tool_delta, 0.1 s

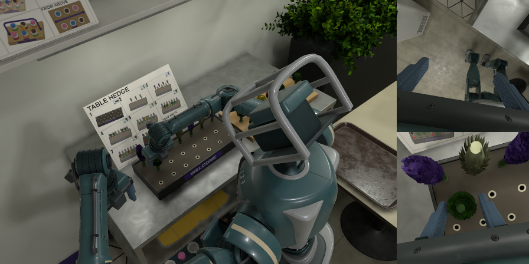R -221 933 788, -22 94 27, 77 0 64, 52. L -256 713 424, -1 100 0, 53 0 85, 110. Base. Camera 1897, -5 71 70, 100 6 0

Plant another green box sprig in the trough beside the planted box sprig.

R509511474500500500500 L500500500 B500500500
